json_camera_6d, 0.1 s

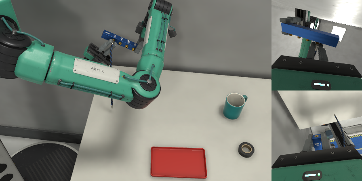R 8 -177 1385, -40 61 68, -11 71 -70, 25. L -97 -189 1343, 66 -47 -59, -74 -52 -42, 12. Camera 1214, -1 -64 -77
{"right": {"position": [0.008, -0.177, 1.385], "rotation": [0.910, 0.354, 0.217, -0.109, 0.708, -0.698], "gripper": 0.025}, "left": {"position": [-0.097, -0.189, 1.343], "rotation": [0.114, -0.714, 0.691, -0.743, -0.523, -0.417], "gripper": 0.012}}

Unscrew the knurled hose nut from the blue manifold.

{"right": {"position": [0.008, -0.179, 1.384], "rotation": [0.904, 0.367, 0.220, -0.117, 0.706, -0.698], "gripper": 0.000}, "left": {"position": [-0.096, -0.188, 1.343], "rotation": [0.112, -0.713, 0.692, -0.777, -0.497, -0.387], "gripper": 0.000}}
